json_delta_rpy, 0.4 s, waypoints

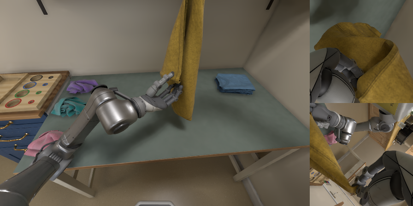R 541 -106 1360, 60 78 -15, -76 51 -40, 0, tips 21 61 128, 29 66 138, 6 47 130, -11 51 131. L 509 -63 1075, 52 -67 52, -33 41 85, 41, tips 14 -22 134, 25 -79 136, 6 -80 135, -12 -80 131. Base. Head 0 46. Camera 135 -1 1346, 69 0 -72, 0 -100 0

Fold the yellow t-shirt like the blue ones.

{"right": {"position": {"x": -0.1, "y": 0.2, "z": 0.2}, "thumb": {"thumb_x": 1.1, "thumb_y": 19.4, "thumb_z": -12.2}, "index": {"index_x": -8.6, "index_y": -29.8, "index_z": -13.2}, "middle": {"middle_x": 0.0, "middle_y": -0.1, "middle_z": -0.6}, "ring": {"ring_x": 0.0, "ring_y": 0.4, "ring_z": 0.0}}, "left": {"position": {"x": 0.1, "y": -0.6, "z": 0.3}, "grip": 0.19, "thumb": {"thumb_x": 1.1, "thumb_y": -12.6, "thumb_z": -2.5}, "index": {"index_x": -0.5, "index_y": 7.8, "index_z": -1.5}, "middle": {"middle_x": 0.0, "middle_y": 3.4, "middle_z": -0.5}, "ring": {"ring_x": 0.0, "ring_y": 7.0, "ring_z": 0.0}}, "base": {"forward": -0.1, "left": 0.1, "turn_left": 0.0}}
